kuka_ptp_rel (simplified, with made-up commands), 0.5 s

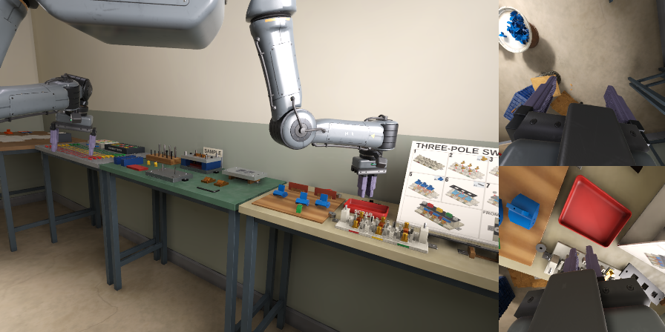R joints 5 10 74 83 -66 -88 -14, 250 -636 85, 9 -6 -99, 8 -99 7, 18. L joints -23 15 3 129 14 -101 12, 314 358 177, 10 20 -97, 38 -91 -15, 94. Torso joints 608. Base. Camera -573 -210 334, 98 -4 -21, -3 -100 5

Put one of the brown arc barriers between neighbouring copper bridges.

R: PTP_REL {A1 5.19, A2 6.77, A3 -20.63, A4 -10.84, A5 -1.09, A6 0.83, A7 -7.89}
